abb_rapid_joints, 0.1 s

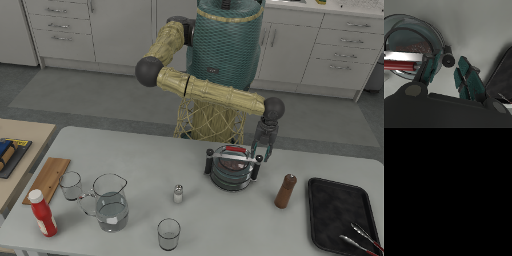R joints 96 0 84 94 95 84 -82, 594 299 164, 0 1 -100, 7 100 1, 42. Torso joints 565. Base. Camera 1578 203 1071, -75 -15 -65, -26 96 7
MoveAbsJ [95.9,-0.3,84.4,93.9,95.4,83.5,-82.2], vmax, fine, tool0;
g_MoveTo 41.8;
Set_torso [564.6];
Set_base [0.0,0.0,0.0];

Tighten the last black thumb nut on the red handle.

MoveAbsJ [95.0,-0.4,84.9,93.9,94.4,84.2,-107.3], vmax, fine, tool0;
Set_torso [568.3];
